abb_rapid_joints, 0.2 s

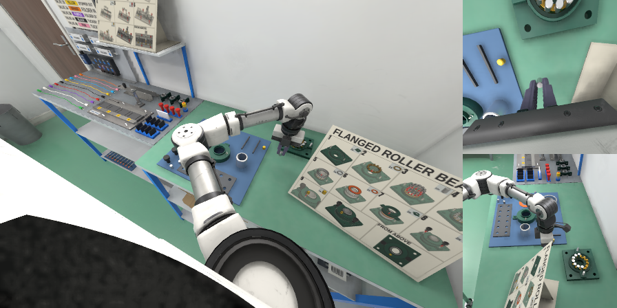R joints -56 87 84 105 -89 -96 -51, 732 29 928, 0 0 -100, 3 -100 0, 12. Torso joints 650. Base. Head 26 50. Camera 239 34 1437, 58 28 -77, 44 -90 0
MoveAbsJ [-55.6,86.8,84.4,105.1,-88.5,-96.4,-50.8], vmax, fine, tool0;
g_MoveTo 11.8;
Set_torso [650.0];
Set_base [0.0,0.0,0.0];
Set_head [25.8,49.9];

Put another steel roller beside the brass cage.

MoveAbsJ [-47.4,86.9,84.2,94.3,-87.2,-95.6,-51.7], vmax, fine, tool0;
g_MoveTo 7.8;
Set_torso [652.6];
Set_base [-0.2,0.1,0.0];
Set_head [25.7,49.9];
